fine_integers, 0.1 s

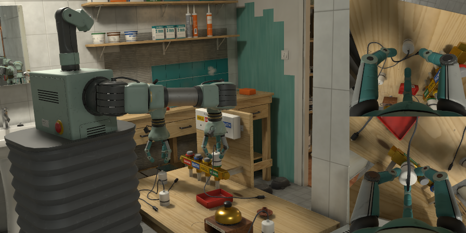R 566 -157 151, 1 0 -100, 1 100 0, 32, tips 0 -24 145, 21 12 145, -21 12 145. L 459 80 117, 0 0 -100, 87 49 0, 55, tips 0 36 147, 31 -18 147, -31 -18 147. Base. Camera -637 -1254 662, 65 73 -20, 74 -67 -6
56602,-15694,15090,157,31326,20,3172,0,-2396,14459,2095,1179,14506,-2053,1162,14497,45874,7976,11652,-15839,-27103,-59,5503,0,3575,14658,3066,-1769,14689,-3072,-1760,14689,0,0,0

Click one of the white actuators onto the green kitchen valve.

56203,-15749,12914,139,31402,-15,1688,0,1145,12170,-2205,-1221,10606,2147,-1238,10597,45789,7984,11678,-15837,-27098,-67,5498,0,3623,14682,3090,-1740,14702,-3095,-1733,14702,-1,8,2
